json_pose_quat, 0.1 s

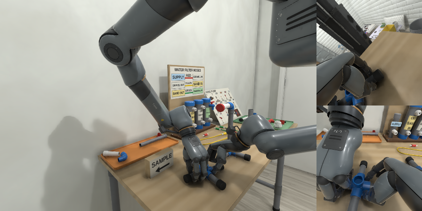R 346 161 21, -19 45 -87, 97 24 -9, 11, tips 17 27 123, 25 65 126, 6 44 68, -13 41 60. L 311 232 19, 1 -1 -100, 92 40 0, 13, tips 18 -31 123, 25 -60 125, 6 -60 124, -14 -43 56. Camera -173 343 351, 99 1 -16, 1 -100 -4
{"right": {"position": [0.346, 0.161, 0.021], "rotation": [0.222, -0.605, -0.755, -0.118], "gripper": 0.011, "thumb": [0.017, 0.027, 0.123], "index": [0.025, 0.065, 0.126], "middle": [0.006, 0.044, 0.068], "ring": [-0.013, 0.041, 0.060]}, "left": {"position": [0.311, 0.232, 0.019], "rotation": [0.006, 0.549, 0.836, -0.002], "gripper": 0.013, "thumb": [0.018, -0.031, 0.123], "index": [0.025, -0.060, 0.125], "middle": [0.006, -0.060, 0.124], "ring": [-0.014, -0.043, 0.056]}}

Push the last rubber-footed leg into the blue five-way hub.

{"right": {"position": [0.344, 0.164, 0.020], "rotation": [0.225, -0.603, -0.756, -0.119], "gripper": 0.000, "thumb": [0.018, 0.032, 0.123], "index": [0.024, 0.058, 0.124]}, "left": {"position": [0.308, 0.241, 0.019], "rotation": [0.007, 0.548, 0.836, -0.003], "gripper": 0.001, "thumb": [0.024, -0.074, 0.098], "index": [0.023, -0.035, 0.113], "middle": [0.006, -0.038, 0.112], "ring": [-0.013, -0.043, 0.056]}}
